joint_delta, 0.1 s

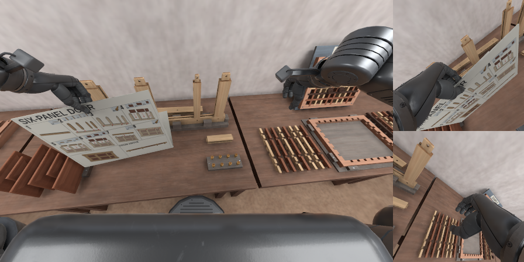R joints 96 71 -78 130 62 -94 56, 405 -319 370, 1 -22 -98, 99 -10 4, 40, tips 15 19 124, 21 74 126, 4 75 126, -12 75 121, -28 77 109. L joints 73 89 -51 126 88 -79 39, 358 347 379, -9 -12 -99, -100 3 8, 0, tips 16 -41 124, 23 -55 125, 3 -51 125, -12 -48 121, -28 -49 109. Torso joints 393. Base. Head 0 55. Camera 62 0 676, 57 0 -82, 0 -100 0

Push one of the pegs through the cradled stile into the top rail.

R460412460502413496503500t500500500i500501500m500501500r500499500l500500500 L530441526451428430482501t499473487i497515493m501508495r500503498l500500500 B500500500
